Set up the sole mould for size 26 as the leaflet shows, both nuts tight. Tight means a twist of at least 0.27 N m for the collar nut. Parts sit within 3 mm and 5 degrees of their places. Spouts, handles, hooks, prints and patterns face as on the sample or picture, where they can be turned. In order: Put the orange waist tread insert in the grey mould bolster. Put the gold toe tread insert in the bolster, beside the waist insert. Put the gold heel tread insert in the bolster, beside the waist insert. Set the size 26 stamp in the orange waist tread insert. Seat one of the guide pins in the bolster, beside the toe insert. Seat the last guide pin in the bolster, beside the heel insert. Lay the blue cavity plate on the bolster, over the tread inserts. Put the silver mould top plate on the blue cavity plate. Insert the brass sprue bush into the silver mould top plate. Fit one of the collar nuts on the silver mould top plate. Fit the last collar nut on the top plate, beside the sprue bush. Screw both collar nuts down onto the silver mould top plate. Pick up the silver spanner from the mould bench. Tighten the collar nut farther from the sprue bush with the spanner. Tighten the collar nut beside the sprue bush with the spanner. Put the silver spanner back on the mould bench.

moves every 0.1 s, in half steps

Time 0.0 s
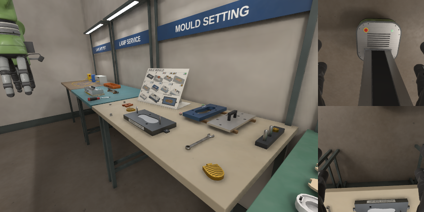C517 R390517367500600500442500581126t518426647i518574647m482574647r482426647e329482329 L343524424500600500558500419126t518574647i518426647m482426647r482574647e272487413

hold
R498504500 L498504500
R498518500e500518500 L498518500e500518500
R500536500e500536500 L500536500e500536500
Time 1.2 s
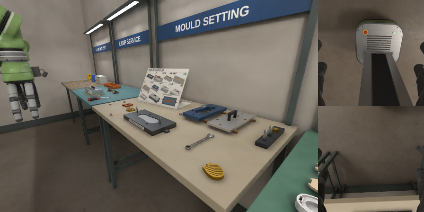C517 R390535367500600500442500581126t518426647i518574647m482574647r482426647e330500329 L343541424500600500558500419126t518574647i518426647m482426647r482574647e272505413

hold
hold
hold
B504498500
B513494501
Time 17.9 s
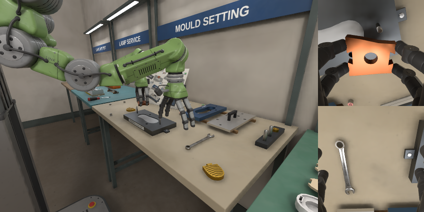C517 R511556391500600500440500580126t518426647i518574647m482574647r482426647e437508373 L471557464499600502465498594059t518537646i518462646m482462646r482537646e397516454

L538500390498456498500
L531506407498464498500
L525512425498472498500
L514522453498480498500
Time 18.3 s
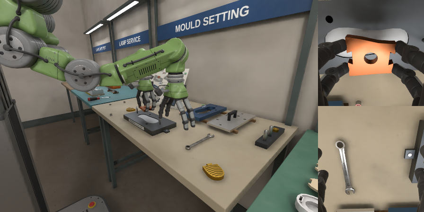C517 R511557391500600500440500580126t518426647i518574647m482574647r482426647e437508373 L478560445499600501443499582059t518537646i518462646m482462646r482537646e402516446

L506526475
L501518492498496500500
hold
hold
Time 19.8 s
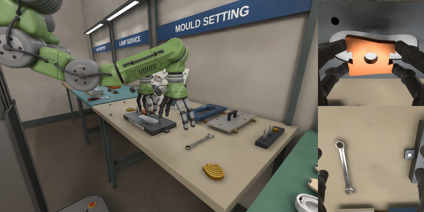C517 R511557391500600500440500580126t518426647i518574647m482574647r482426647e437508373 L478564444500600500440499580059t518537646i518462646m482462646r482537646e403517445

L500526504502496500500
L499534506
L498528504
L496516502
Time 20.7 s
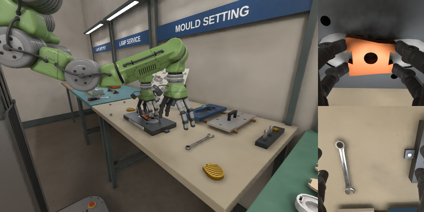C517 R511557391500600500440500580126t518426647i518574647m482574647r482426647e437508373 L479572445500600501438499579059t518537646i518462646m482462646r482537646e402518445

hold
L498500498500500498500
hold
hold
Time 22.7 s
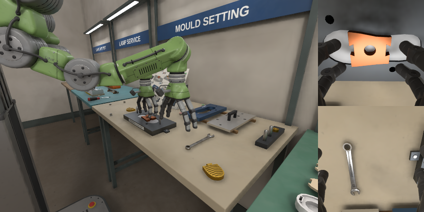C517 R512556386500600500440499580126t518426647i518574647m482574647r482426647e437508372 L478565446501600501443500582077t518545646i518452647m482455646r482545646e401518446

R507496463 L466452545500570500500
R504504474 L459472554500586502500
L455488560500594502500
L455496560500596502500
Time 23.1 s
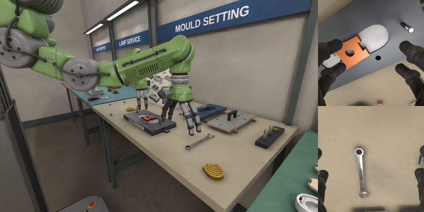C517 R513556380500600500440499580126t518426647i518574647m482574647r482426647e438508370 L471558456501600500497500600075t518545646i518454647m482455646r482545646e396517450

R498498500 L455498560502596502500
L455498560502598500500
L455500560502596500500
L455502558500596502500
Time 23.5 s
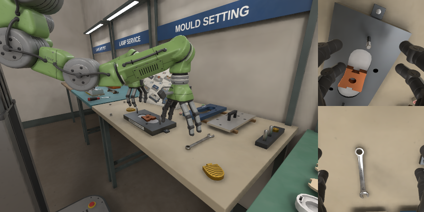C517 R513556380500600500440500580126t518426647i518574647m482574647r482426647e438508370 L462558469501600500561500579075t518545646i518454647m482455646r482545646e388516454

L455508560500596502500
L455514560502598500500
L455520558502596500500
L455522558502596500500
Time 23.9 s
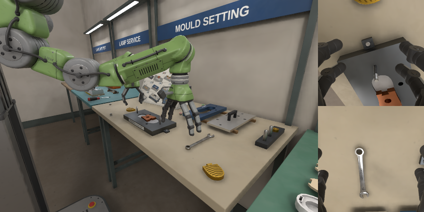C517 R513556380500600500440500580126t518426647i518574647m482574647r482426647e438508370 L453561481500600500598500522075t518545646i518454647m482455646r482545646e382515456

L455522558502594500500
L457522556502590500500
L462522550500580500500
L470520541500568500500
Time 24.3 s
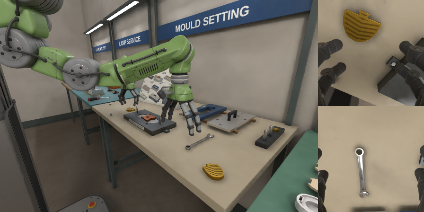C517 R513556380500600500440500580126t518426647i518574647m482574647r482426647e438508370 L445566493500600499592500460075t518545646i518454647m482455646r482545646e377515458

L477522530502550500500
L484522520502534500500
L489514509502518500500
L496504502
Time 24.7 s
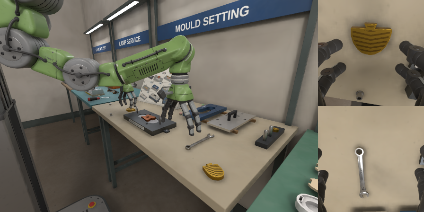C517 R513556380500600500440500580126t518426647i518574647m482574647r482426647e438508370 L442570498500600500577500436075t518545646i518454647m482455646r482545646e375515459

L498500500500500500500
hold
hold
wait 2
R498498500 L500498498
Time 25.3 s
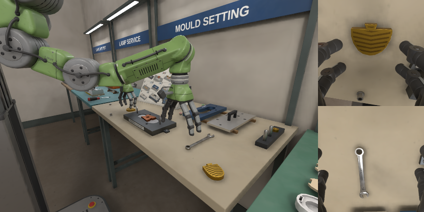C517 R513556380500600500440500580126t518426647i518574647m482574647r482426647e438508370 L442570498500600500577500436075t518545646i518454647m482455646r482545646e376515459

hold
hold
R498498500
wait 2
L498514502
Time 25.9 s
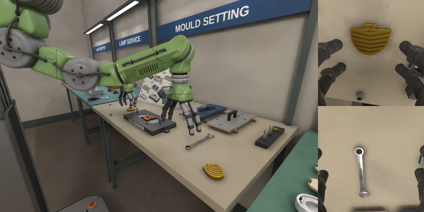C517 R513556380500600500440500580126t518426647i518574647m482574647r482426647e438508370 L442570498500600500577500436075t518545646i518454647m482455646r482545646e376515459

L498530502
L496536502
L498530502
L498518500
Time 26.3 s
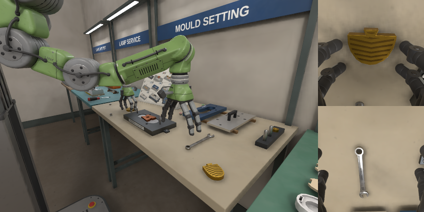C517 R513556380500600500440500580126t518426647i518574647m482574647r482426647e438508370 L442577498500600500577500437075t518545646i518454647m482455646r482545646e376517459

hold
hold
hold
Lt500494500i500506500m500506500r500494500
Lt500488500i500511500m500512500r500489500
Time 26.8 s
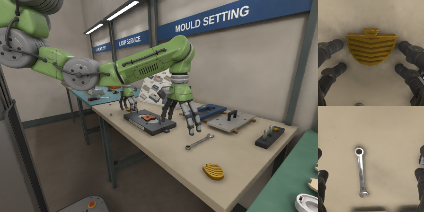C517 R513556380500600500440500580126t518426647i518574647m482574647r482426647e438508370 L442577498500600500577500436069t518542646i518457647m482458646r482542646e376518459

Lt500488500i500512500m500512500r500488500
Lt500494500i500507500m500506500r500494500
Lt500494499i500510499m500508499r500491499
Lt500483496i500526494m500522494r500478494
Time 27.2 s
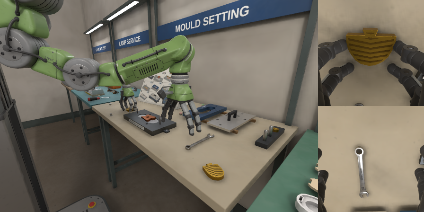C517 R513556380500600500440500580126t518426647i518574647m482574647r482426647e438508370 L442577498500600500577500436058t518536646i518462647m482470646r482530646e376518459

Lt500473492i500540486m500535487r500465487
Lt500473492m500528489r500472489
Lt500468491i500543485m500518493r500482493
Lt500473493i500537489m500503501r500497501
Lt500478495i500531492m500497503r500503503
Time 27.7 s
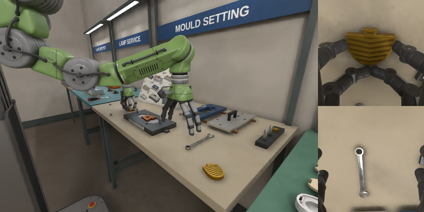C517 R513556380500600500440500580126t518426647i518574647m482574647r482426647e438508370 L442578498500600500577500436055t518534646i518463646m482494639r482506639e376518459

Lt500483497i500525495m500492504r500508504
Lt500487498i500520497m500489504r500511504
L498490500t500490499i500514498m500486504r500514504
L498476500t500492499i500513498m500488503r500512503
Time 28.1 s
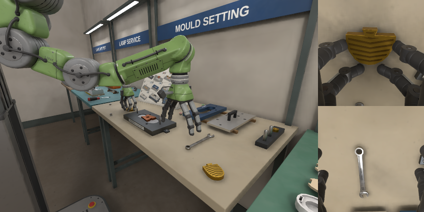C517 R513556380500600500440500580126t518426647i518574647m482574647r482426647e438508370 L442577498500600500577500436057t518535647i518462647m482481644r482519644e376518459

L505458491500496498500t500491498i500514498m500493501r500507501
L514446477500488500500t500487497i500519496m500502499r500498499
L528436457500476500500t500482496i500526494m500511497r500489497
L542430438500464500500t500478495i500532492m500516495r500484495
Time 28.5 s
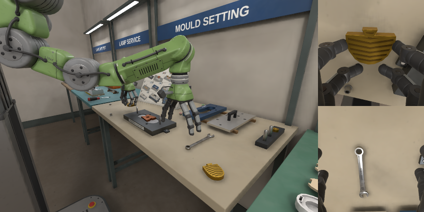C517 R513556380500600500440500580126t518426647i518574647m482574647r482426647e438508370 L446565492500600500584500446056t518534647i518462647m482484643r482516643e377515458

L555438421500454500500t500479495i500531492m500511496r500489496
L564454410500448500500t500482496i500527494m500502500r500498500
R498498500 L569470401500442500500t500486497i500522496m500493503r500507503
L573480397500440500500t500489498i500517497m500488504r500512504
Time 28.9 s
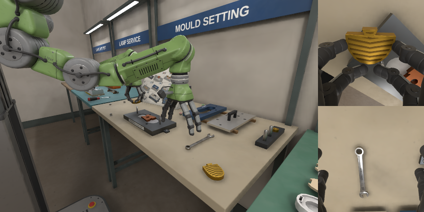C517 R513556380500600500440500580126t518426647i518574647m482574647r482426647e438508370 L460557473500600501598500482056t518534647i518462647m482487643r482513643e385512455

L572486395498438500500t500491498i500514498m500488503r500512503
L573488397498438498500t500492499i500513498m500491502r500510502
L573488397500440498500t500490499i500515498m500497501r500503501
L573488397500440498500t500486497i500521496m500505498r500495498
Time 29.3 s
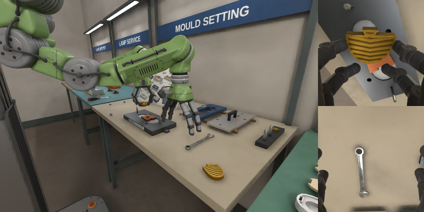C517 R513556380500600500440500580126t518426647i518574647m482574647r482426647e438508370 L475555451499600501597501525057t518535647i518462647m482477645r482523645e399510449

L571492399500440498500t500480495i500529493m500514495r500486495
L567500403500442498500
L553520423498454498500t500482496i500527494m500506499r500494499
L530544455498472498500t500485497i500523495m500497502r500503502
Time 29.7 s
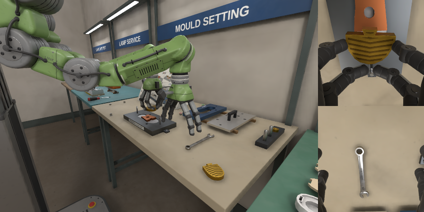C517 R513556380500600500440500580126t518426647i518574647m482574647r482426647e438508370 L488558433499600501581501558056t518534647i518462647m482489641r482511641e412506441

L510558483498486498500t500487497i500519496m500492503r500508503
L500550498t500490498i500516498m500490503r500510503
L498534504t500491498i500514498m500491502r500509502
Lm500495501r500505501
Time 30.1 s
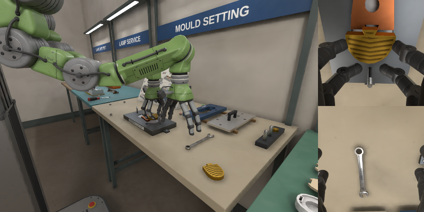C517 R513556380500600500440500580126t518426647i518574647m482574647r482426647e438508370 L489567432499600500579501561057t518535647i518462647m482479645r482522645e413508440

Lt500487497i500520496m500502499r500498499
Lt500483496i500526494m500510497r500490497
L496498500t500481495i500529492m500512496r500488496
L496498502498500496500i500528493m500508497
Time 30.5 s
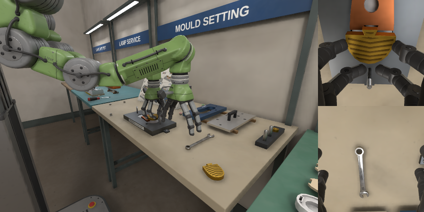C517 R513556380500600500440500580126t518426647i518574647m482574647r482426647e438508370 L489567432500600500579500561056t518534647i518463647m482488642r482513642e412508440

L496502502491500489500t500483496i500525494m500501500r500499500
L496502504489498487500t500486497i500521496m500495502r500505502
Lt500488498i500519497m500492503r500508503
Lt500489498i500517497m500492502r500508502
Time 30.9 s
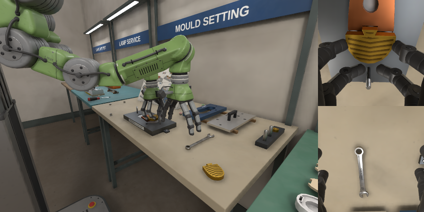C517 R513556380500600500440500580126t518426647i518574647m482574647r482426647e438508370 L489568432506600494579499562056t518535647i518462647m482483643r482517643e408512442

Lt500490499i500516498m500494502r500506502
Lt500488498i500518497m500498501r500502501
L496502500t500485497i500522495m500504499r500496499
L496508500t500484496i500524495m500506498r500494498
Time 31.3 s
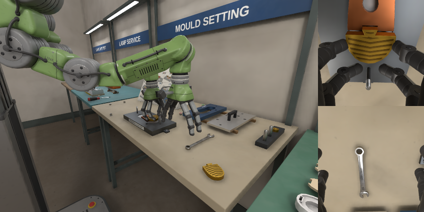C517 R513556380500600500440500580126t518426647i518574647m482574647r482426647e438508370 L489569432506600494579499562056t518535647i518463647m482482644r482518644e409512442

L496510500498502500500t500485497i500522496m500504499r500496499
Lt500486497i500521496m500501500r500499500
L498500500t500487498i500519497m500497501r500503501
Lt500489498i500517497m500495501r500505501
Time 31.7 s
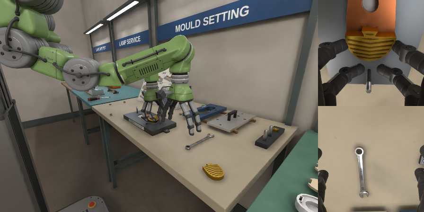C517 R513556380500600500440500580126t518426647i518574647m482574647r482426647e438508370 L489570432506600493579500561056t518535647i518462647m482483644r482517644e409512442

Lt500490498i500516497m500495501r500505501
L496502500i500515498m500496501r500504501
L496508500t500488498i500518497m500501500r500499500
L496510500t500484496i500523495m500506498r500494498
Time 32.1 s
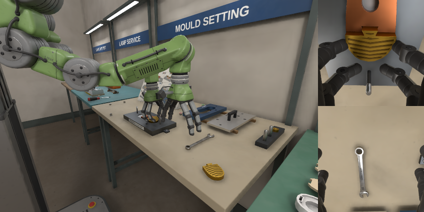C517 R513556380500600500440500580126t518426647i518574647m482574647r482426647e438508370 L489571432505600494579500561056t518535647i518462647m482480644r482520644e409512442

Lt500483496i500525494m500508497r500492497
Lt500484496i500524495m500505498r500495498
Lt500485497i500522496m500501500r500499500
Lt500486497i500520496m500497501r500503501
Lt500493499i500510499m500498501r500502501
Lt500500499i500501500m500501499r500499499
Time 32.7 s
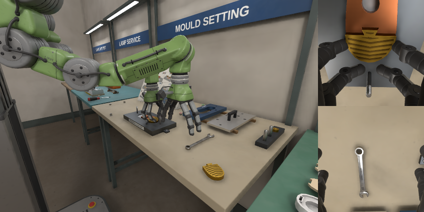C517 R513556380500600500440500580126t518426647i518574647m482574647r482426647e438508370 L489571432505600493579500561056t518535647i518462647m482484643r482516643e409512442

Lt500501500i500499500m500501499r500499499
Lt500501500i500498500m500499499r500501499
Lt500501500i500497500m500498500r500502500
Lt500502500i500496500m500497500r500503500
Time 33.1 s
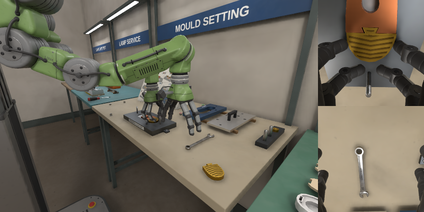C517 R513556380500600500440500580126t518426647i518574647m482574647r482426647e438508370 L489571432505600493579500561060t518537647i518461647m482484642r482516642e409512442

Lt500508500i500490500m500484503r500516503
Lt500508500i500487500m500477504r500523504
Lt500505500i500487500m500479504r500521504
Lt500499500i500490500m500487502
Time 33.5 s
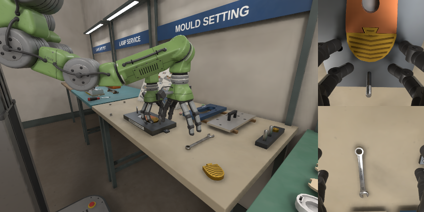C517 R513556380500600500440500580126t518426647i518574647m482574647r482426647e438508370 L489571432505600493579500561078t518545647i518451647m482464646r482537646e409512442

Lt500498500r500506501
L498500500m500497500r500503500
hold
Li500500499
Li500501500m500499500
Li500502500
hold
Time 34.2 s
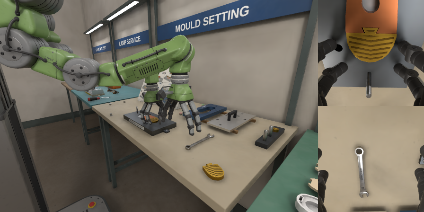C517 R513556380500600500440500580126t518426647i518574647m482574647r482426647e438508370 L489571432505600493579500561081t518543647i518446646m482458647r482543647e409512442

R499500494500508500500 L498488500i500506501
R504504484500524500500 L498466500
R511506471500542498500 L496440502i500505500
R518508460500556498500 L494420503i500504500
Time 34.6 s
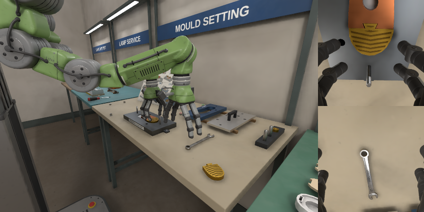C517 R515557377500600500453500588126t518426647i518574647m482574647r482426647e439509370 L489565432506600493579499561075t518543647i518452647m482457647r482543647e409511442

R523510450500570500500 L480420524i500504500
R527514443500584500500 L455438558502500502500i500504500
R528516439498592498500 L432464589502500504500
R528514437498594498500 L421484604502500504500i500502500
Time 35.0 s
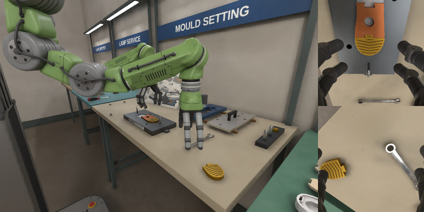C517 R521561365500600500509500600126t518426647i518574647m482574647r482426647e445512367 L482552442506600494579499561071t518543647i518456647m482457647r482543647e404511446

R530512435500594498500t500505500i500495500m500495500r500505500 L418498608502500504500
R530514435500594498500t500511500i500489500m500489500r500511500 L418502608504500504500
R530516435498594500500t500511500i500489500m500489500r500511500 L420504608505500506500
R530516437498592500500t500509499i500489499m500489499r500511499 L420504608
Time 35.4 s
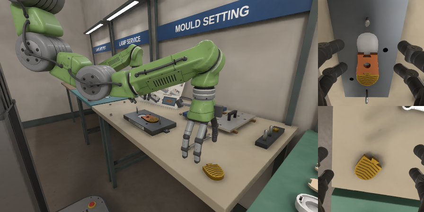C517 R527564352499600500569501572111t518436647i518564647m482564647r482436647e452513362 L466552464504600496579499561070t518543647i518457647m482457647r482543647e391514453

R527516441500584498500t500506500i500489500m500489500r500511500 L418504608504500504500
R521516450500572498500t500505500i500489500m500489500r500511500 L418504608504500504500
R515516462498556498500t500506500i500488500m500488500r500512500 L418504606
R512518473498540498500t500507500i500489500m500489500r500511500 L420502606504500504500
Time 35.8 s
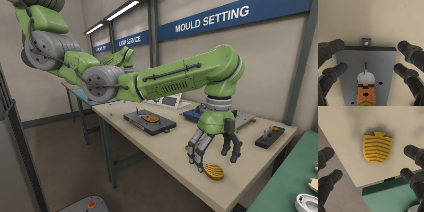C517 R532568341499600500596501527090t518444647i518550647m482550647r482450647e458514358 L450553486503600498579499561070t518543647i518457647m482457647r482543647e381515458

R506516483500524498500t500508500i500490500m500490500r500510500 L429504595504500504500
Rt500508500i500495500m500495500r500505500 L439508582
R498500498500502500500t500509500i500497500m500497500r500503500 L450512563502500504500
Rt500499500i500496500m500496500r500504500 L464516546
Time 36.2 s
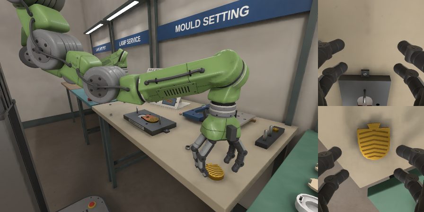C517 R534570339499600500599501517071t518455647i518542647m482542647r482459647e459514357 L437554503501600499579500561070t518543647i518457647m482457647r482543647e376514461

Rt500508499i500482497m500482497r500518497 L478514526
Rt500503500i500500499m500500499r500500499 L489506511
Rt500504500i500505500m500505500r500495500
hold
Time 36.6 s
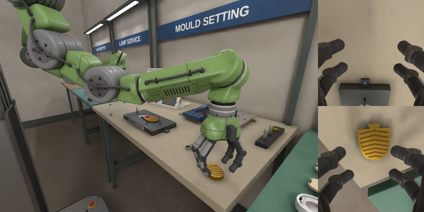C517 R533570339499600500599501517062t518459647i518537646m482537646r482463646e459514357 L435556507500600500579500561070t518543647i518457647m482457647r482543647e376515462

L498500500
R502506504500500498500
R509520507500498498500
R509530509
